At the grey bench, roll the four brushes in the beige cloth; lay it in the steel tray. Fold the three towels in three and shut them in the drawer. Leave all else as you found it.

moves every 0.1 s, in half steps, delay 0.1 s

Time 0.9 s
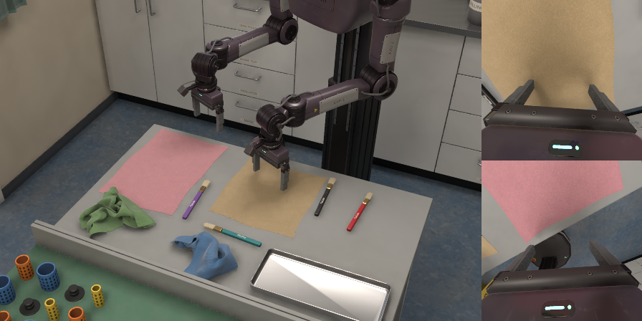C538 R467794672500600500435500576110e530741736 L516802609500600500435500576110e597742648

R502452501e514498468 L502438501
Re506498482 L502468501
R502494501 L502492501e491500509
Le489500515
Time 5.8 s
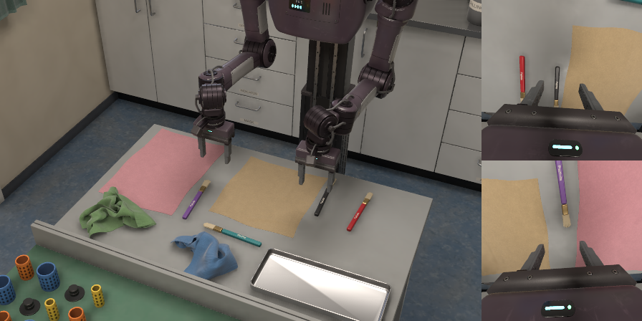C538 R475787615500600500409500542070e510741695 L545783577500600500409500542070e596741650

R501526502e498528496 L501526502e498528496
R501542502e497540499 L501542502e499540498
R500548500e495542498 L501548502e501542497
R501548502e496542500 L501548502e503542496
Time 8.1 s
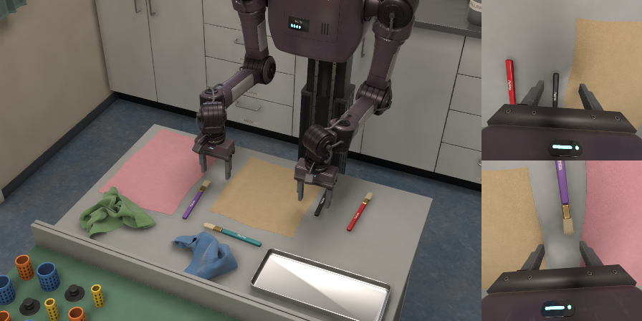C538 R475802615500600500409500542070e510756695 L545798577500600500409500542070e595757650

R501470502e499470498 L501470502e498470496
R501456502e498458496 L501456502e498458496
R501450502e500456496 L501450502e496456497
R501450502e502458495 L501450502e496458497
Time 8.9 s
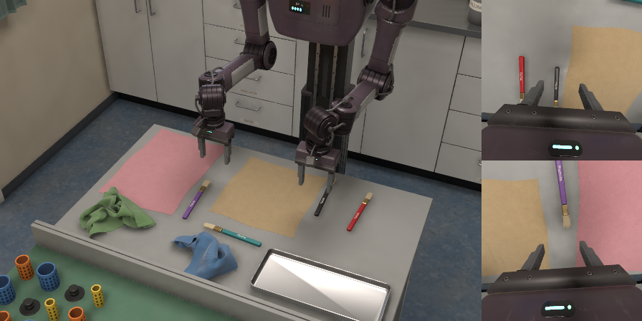C538 R475787615500600500409500542070e510742694 L545783577500600500409500542070e595742650

hold
hold
hold
R485500474500498500490 L510506515500498500490
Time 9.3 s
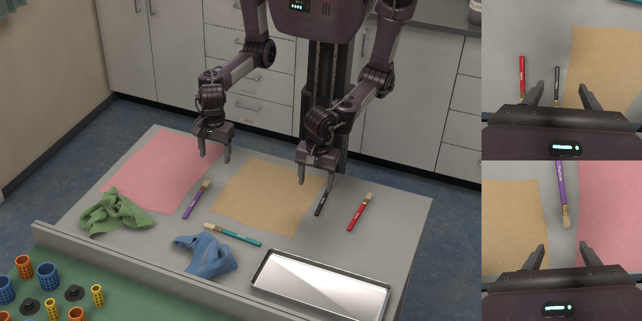C538 R475787615500600500409500542070e510741695 L545783577500600500409500542070e595742650

R468504447500494500480 L519514531500498500480
R462508436498494501500 L521520534498498501500
R464512440498494501473 L522524531498498501474
R467518445500494500500 L522532531500498500500
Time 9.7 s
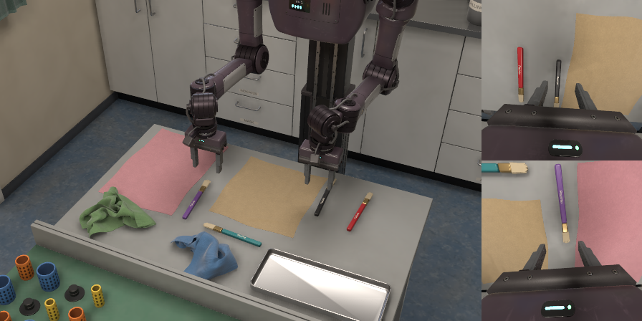C538 R468789603500600500408500538057e504741686 L549787583500600500408500540048e600742654

R468526447500494500486 L523538533500498500493
R472540449498494501500 L522546531
R475544454 L517548527
R485528474498498501500 L511532517
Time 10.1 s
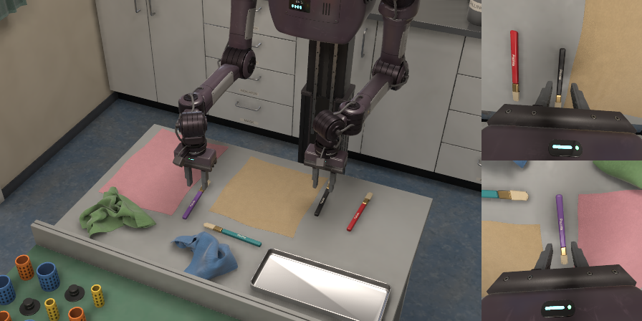C538 R462796592500600500406500534036e493739675 L553796589500600500408500539036e608741659

hold
hold
hold
hold
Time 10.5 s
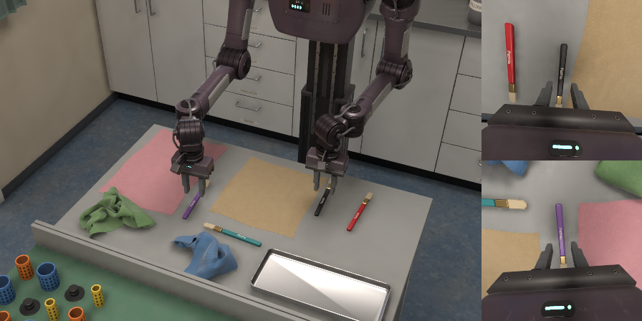C538 R460798589500600500406500534036e490738673 L554799590500600500408500539036e611740660

hold
R498514505500502500492 L501512502502500499489
R498528508500504500500 L501526502
R498530508 L501532502
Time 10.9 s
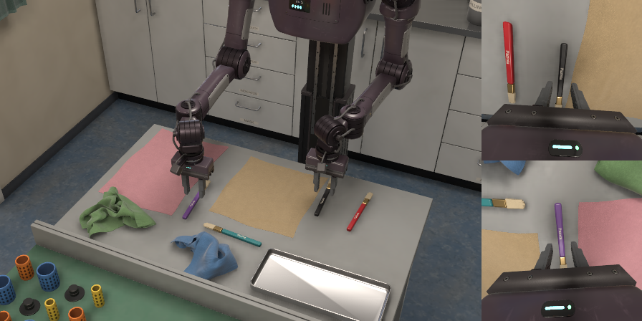C538 R460801590500600500406500535036e489738673 L554801591500600500408500539036e611741660

R500526504 L501530502
R501516502 L503520501
hold
hold
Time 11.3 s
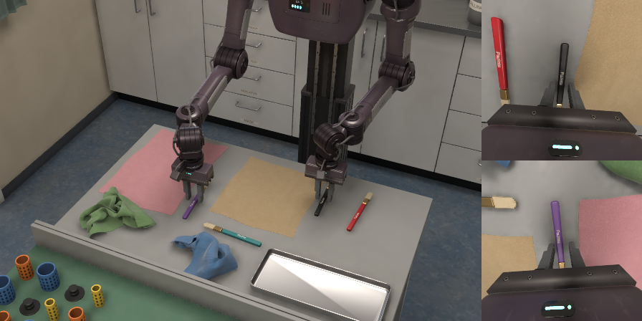C538 R460806590500600500406500535028e487738674 L554806590501600500408500539025e612741657

hold
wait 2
R503498501499500498496 L501498502501502502496
hold
R501498502500500500500 L501500502500500500500
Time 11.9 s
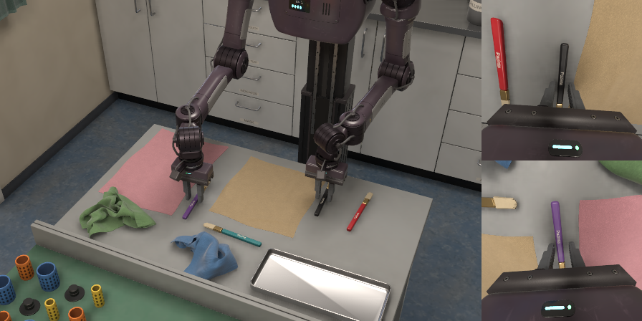C538 R460806590500600500406500535028e488738674 L554806590500600501408500540025e612741658

L501500502
R501498502500500500496 L501498502500500500496
hold
R501498502500500500496 L501500502498500501496
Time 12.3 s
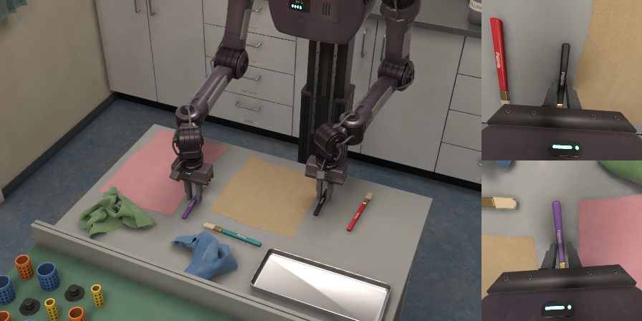C538 R460805590500600500406501535020e488738674 L554806590500600501408500540017e612741658

hold
R501498502500500500496 L501500502500500500496
hold
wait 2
R501498502500500500496
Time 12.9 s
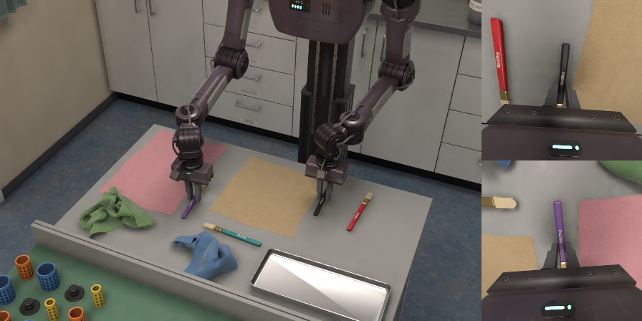C538 R460805590501600500406501535015e488738674 L554806590500600500408500540015e612741658

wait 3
Re506500499
Re513502502
R503500501
Re512502500
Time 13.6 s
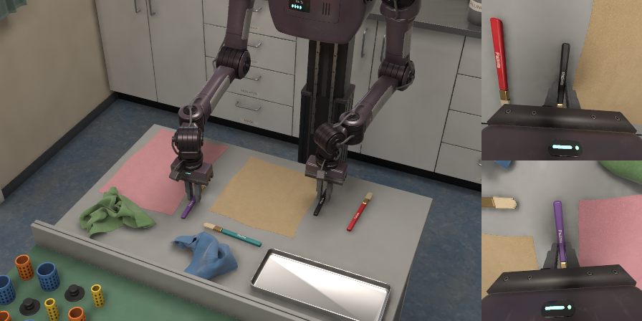C538 R460805590501600500406501535015e489738674 L554806590500600500408500540015e612741658

hold
R501498502e512500498 L501498502
R501482502e511500499 L498482501500496500500
R504458503501502502500 L494456501500490500500
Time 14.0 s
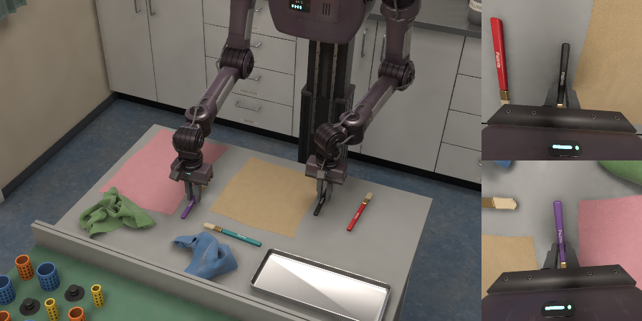C538 R460805590501600500406501535015e492739674 L554806590500600501408500540015e612741658

R500456504501500502500 L489454504499482498500
R497472506500498500500 L486472503499476498500
R496484505500496500500 L481486499500472500500
R496488505500494500500 L476490497500468500500
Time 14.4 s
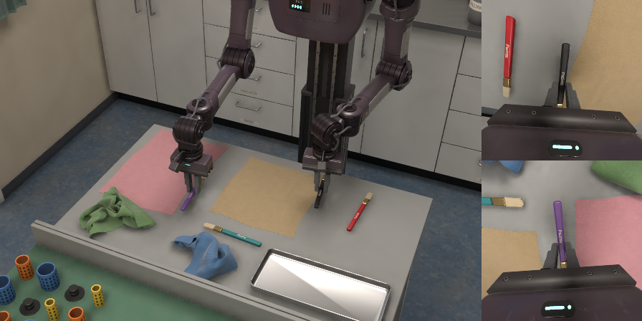C538 R459798591500600500406500535015e493739675 L551798591500600500403500526015e610741659

R493490508500494500500 L471492498500468500500
R492490511500494500500 L469492497498468501500
R493490513498494501500 L467494498498468501500
R493492513500494500500 L464494497500468500500
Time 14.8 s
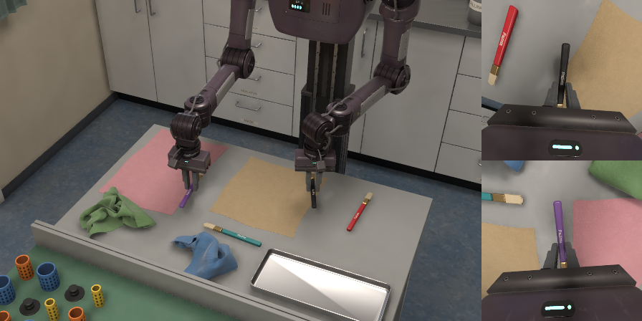C538 R458796592500600500405500530015e493739676 L545796590500600500400500501015e608741655

R492494514500494500500 L464494497500468500500
R492496514500494500500 L461496496500468500500
R493496513500494500500 L463498495498468501500
R493494513500496500500 L464498497499468503500
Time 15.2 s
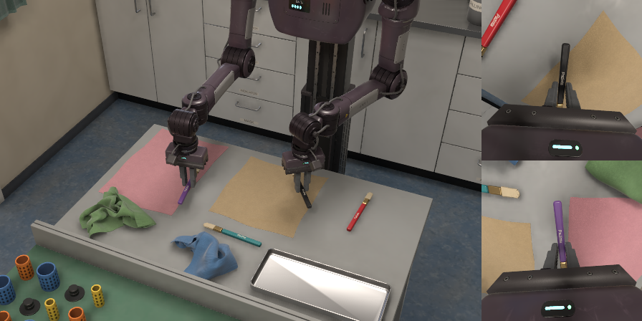C538 R456795595500600500404500526015e493740678 L537796589501600500402501480015e604742649

R493494513500494500500 L467498498501468502500
R496496514500492500500 L468498500500468500500
R498496513501490502500 L468498500500468500500
R498496513501488502500 L467500498500466500500
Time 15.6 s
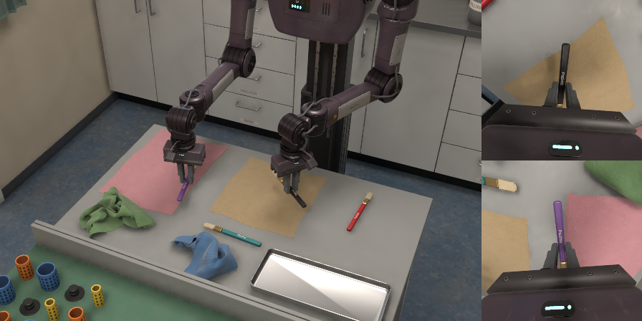C538 R454794597500600500402500521015e493740679 L529796588500600500412500453015e600742645

R495496512500486500500 L463502500498466501500
R496496514500486500500 L463504500498468501500
R498494513500488500500 L465504499500468500500
R499496514500488500500 L466504500500468500500
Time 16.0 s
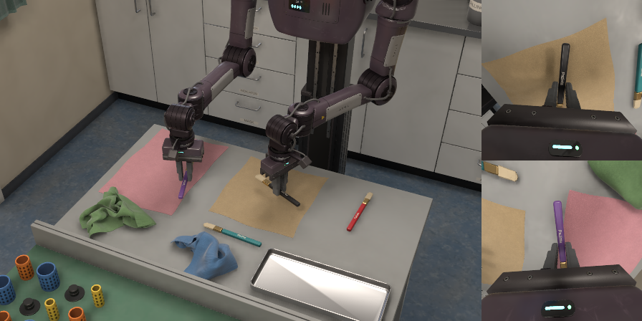C538 R453793600500600500401500511015e494740681 L520797587500600500426500432015e595741641

R499498514500488500500 L469506501500468500500
R498498513500486500500 L476508502500468500500
R499496510500486500500 L482508501498468501500
R500496509500488500500 L487510501498468501500
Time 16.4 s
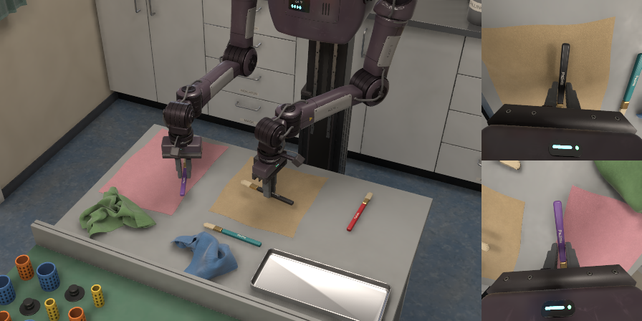C538 R452793602500600500400500502015e495741682 L514798587501600500443501418015e588740638

R502496508500490500500 L494512501501478502500
R502498508500492500500 L500516500501490502500
R501498506500494500500 L503522501500496500500
R501498506500496500500 L502526504
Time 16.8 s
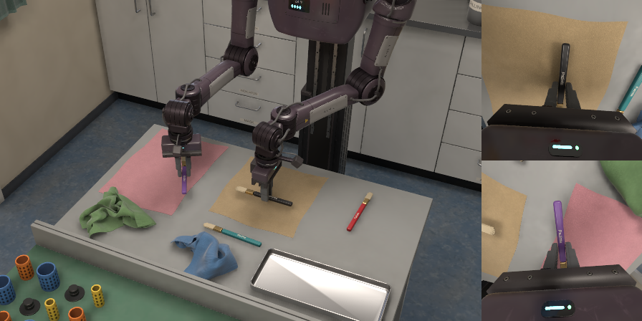C538 R452793604500600500400500494015e496741683 L512802587500600500458500409015e586739638

R502498504500498500500 L503520501
hold
hold
hold
hold
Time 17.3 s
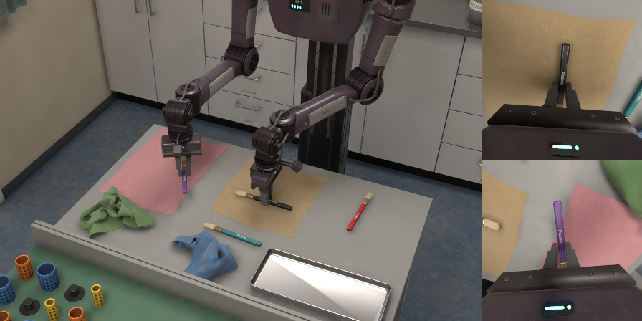C538 R452793604500600500400500492015e496741683 L512805587500600500458500409015e585739639

hold
hold
hold
L504498500500500500513
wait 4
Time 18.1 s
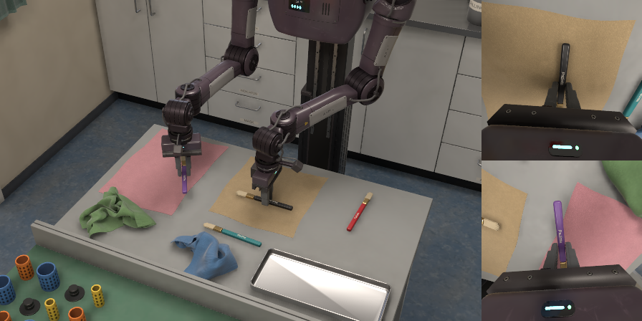C538 R452793604500600500400500492015e496741683 L513805587500600500458500409016e585739639

hold
hold
hold
R505498502498492501500 L502476504
R510498501498484501500 L504456503498500501503
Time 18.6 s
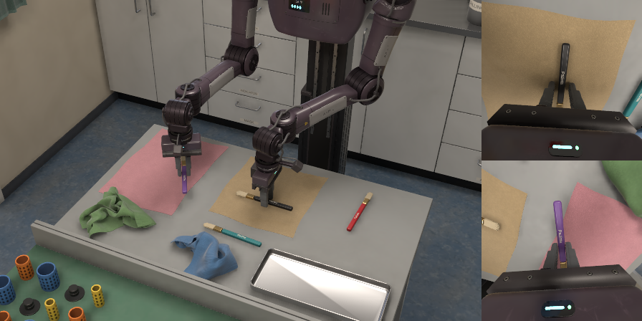C538 R452793604500600500400500491015e496741683 L513805587501600500458501409028e585739639

R516498500500482500500 L507458501498506501500
R520498498500482500500 L511470499500516500500
R521498497500480500500 L518478495500524500500
R526498497500480500500 L528482493500530500504
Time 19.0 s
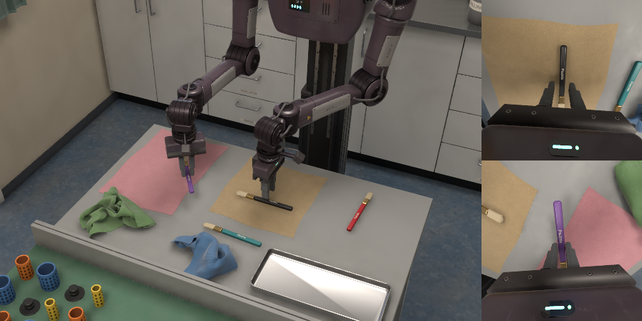C538 R455793604500600500403500478015e497741684 L514797587500600500451500413029e588740638

R533498498500480500500 L543486490500534500500
R538498499500480500500 L552488487500534500500
R540498498500480500500 L558488484500532500500
R542498497500480500500 L562490484500532500500
